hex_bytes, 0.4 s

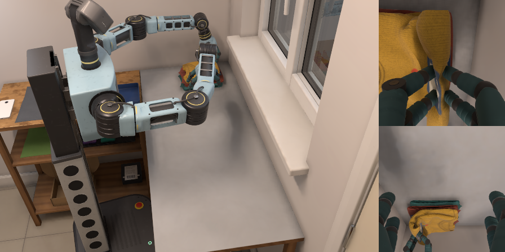R 34 939 1403, -6 91 42, -99 0 -14, 112, tips 18 -66 131, 19 66 131, -19 66 131, -19 -66 131. L 88 1001 1698, 27 96 4, 95 -27 15, 1, tips 18 6 131, 19 -11 132, -19 -9 132, -19 9 131. Base. Camera 1119, -2 65 76, 100 3 0

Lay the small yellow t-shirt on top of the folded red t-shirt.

80080080080080080000080080080080080080080080080080080080080B8099167FA7F17FCFFF800800800800800800800800800800800800800800800
